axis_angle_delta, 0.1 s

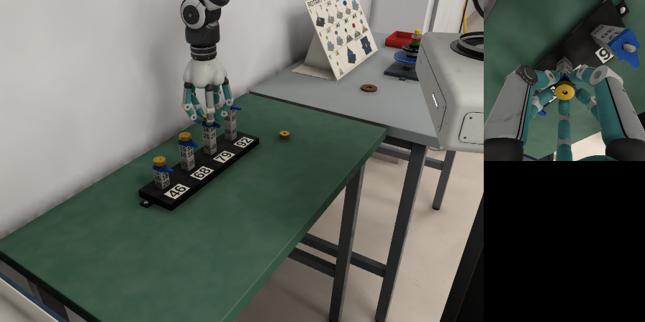R 605 -193 126, 0 0 -100, -88 47 0, 34, tips 0 -25 147, 24 -8 147, 15 21 147, -15 20 147, -24 -8 147. Base. Camera 295 741 599, 20 -83 -53, -97 -22 -2

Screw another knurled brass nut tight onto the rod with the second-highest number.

position: 0.0 0.0 0.0; rotation: 0.07 -0.20 -0.98 0.2; gripper: 3.3; thumb: 0.0 0.1 0.0; index: -0.2 0.1 0.0; middle: 0.0 0.0 0.0; ring: 0.1 -0.1 0.0; little: 0.0 0.0 0.0
base: 0.0 0.0 0.0
